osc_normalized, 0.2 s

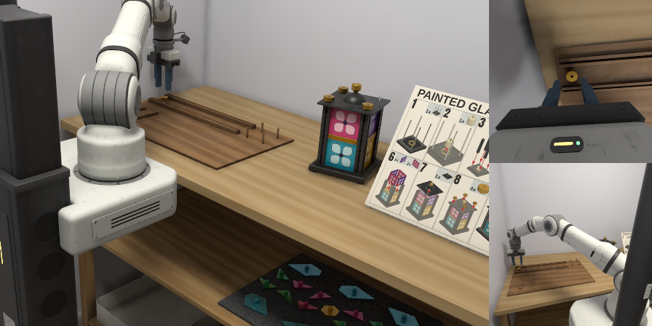R 616 471 64, -1 0 -100, 0 -100 0, 39. Base. Camera -669 -1005 626, 70 60 -39, 67 -74 6

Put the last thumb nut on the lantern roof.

[0.000, 0.000, 0.000, 0.000, 0.000, 0.000, 0.30, 0.000, 0.000, 0.000]
